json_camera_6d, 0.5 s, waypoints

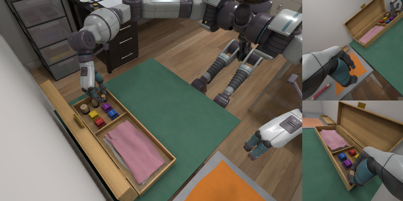R -233 -23 817, 28 60 75, -21 80 -56, 10, tips 22 37 154, 24 80 155, 9 55 83. L 340 149 559, -2 62 78, 86 -39 33, 26, tips 21 -35 153, 30 -81 155, 6 -82 155. Base. Camera 675, 2 -62 -78
{"right": {"position": [-0.233, -0.023, 0.817], "rotation": [0.937, 0.005, -0.350, -0.215, 0.798, -0.563], "gripper": 0.010, "thumb": [0.022, 0.037, 0.154], "index": [0.024, 0.080, 0.155], "middle": [0.009, 0.055, 0.083]}, "left": {"position": [0.340, 0.149, 0.559], "rotation": [-0.506, -0.682, 0.528, 0.862, -0.387, 0.327], "gripper": 0.026, "thumb": [0.021, -0.035, 0.153], "index": [0.030, -0.081, 0.155], "middle": [0.006, -0.082, 0.155]}, "base": [0.000, 0.000, 0.000]}

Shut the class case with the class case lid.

{"right": {"position": [-0.231, -0.041, 0.789], "rotation": [0.938, 0.019, -0.347, -0.224, 0.795, -0.564], "gripper": 0.011, "thumb": [0.022, 0.035, 0.154], "index": [0.023, 0.079, 0.155], "middle": [0.009, 0.055, 0.089]}, "left": {"position": [0.340, 0.149, 0.559], "rotation": [-0.506, -0.682, 0.528, 0.862, -0.387, 0.327], "gripper": 0.026, "thumb": [0.021, -0.035, 0.153], "index": [0.030, -0.082, 0.155], "middle": [0.006, -0.082, 0.155]}, "base": [0.000, 0.000, 0.000]}
